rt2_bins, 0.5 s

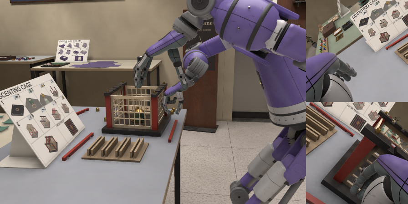R 390 -65 98, 0 0 -100, 100 -2 0, 23, tips 15 28 124, 24 66 125, 6 65 125, -10 40 66. L 368 440 325, 0 0 -100, -100 0 0, 96, tips 15 12 123, 21 -106 124, 4 -106 125, -13 -107 122. Base. Camera 258 1232 481, 16 -95 -25, -99 -16 -2

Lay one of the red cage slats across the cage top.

0 128 128 102 128 128 128 192 128 128 128 128 128 128 128 128 128 128 128 128 128 128 128 128 128 128 0 128 128 128 128 128 128 128 128 128 128 128 128 128 128 128
